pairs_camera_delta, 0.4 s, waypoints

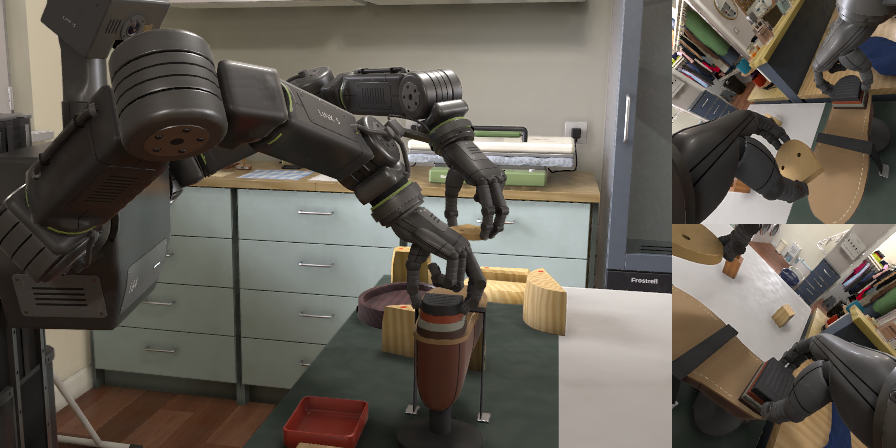R 127 92 984, 0 98 20, 97 5 -24, 46, tips 13 10 105, 20 69 106, 5 67 105, -8 34 56, -18 33 50. L 184 4 1116, 0 98 19, -62 -15 77, 50, tips 13 -6 105, 20 -69 105, 5 -68 105, -8 -36 47, -18 -35 43. Base. Camera 1329, 0 -98 -19

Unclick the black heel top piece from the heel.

R: position x=+0 y=+0 z=+0 rotation rx=-0.1 ry=+0.0 rz=-0.3 grip=-20 thumb thumb_x=+5 thumb_y=+47 thumb_z=-19 index index_x=-2 index_y=-25 index_z=-6 middle middle_x=-1 middle_y=-24 middle_z=-8 ring ring_x=+0 ring_y=+0 ring_z=-3 little little_x=+1 little_y=+0 little_z=-2 | L: position x=-1 y=-1 z=+0 grip=-15 thumb thumb_x=+2 thumb_y=-23 thumb_z=-3 index index_x=-1 index_y=+11 index_z=-2 middle middle_x=+0 middle_y=+12 middle_z=-3 ring ring_x=+0 ring_y=+1 ring_z=+1 little little_x=+0 little_y=+1 little_z=+1 | base forward=+0 left=+0 turn_left=+0.0
